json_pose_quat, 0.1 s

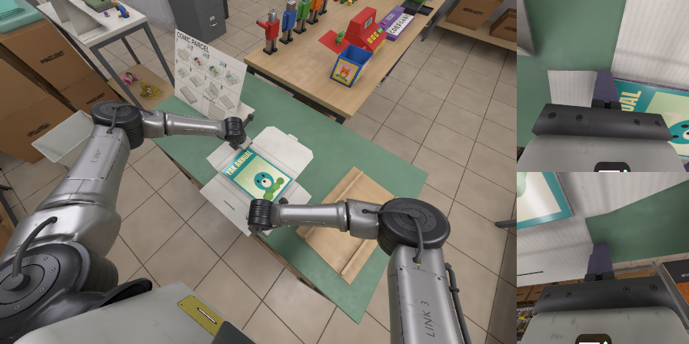R 304 75 853, -2 -2 -100, -18 -98 2, 0. L 571 329 859, 31 4 -95, -16 -98 -10, 0. Base. Camera 213 32 1526, 37 22 -90, 52 -86 0
{"right": {"position": [0.304, 0.075, 0.853], "rotation": [0.009, 0.996, -0.089, -0.007], "gripper": 0.000}, "left": {"position": [0.571, 0.329, 0.859], "rotation": [0.036, -0.984, 0.089, -0.152], "gripper": 0.000}, "base": [0.000, 0.000, 0.000]}

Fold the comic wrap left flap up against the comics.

{"right": {"position": [0.293, 0.077, 0.853], "rotation": [0.009, 0.996, -0.088, -0.009], "gripper": 0.001}, "left": {"position": [0.559, 0.331, 0.857], "rotation": [0.036, -0.984, 0.088, -0.150]}}
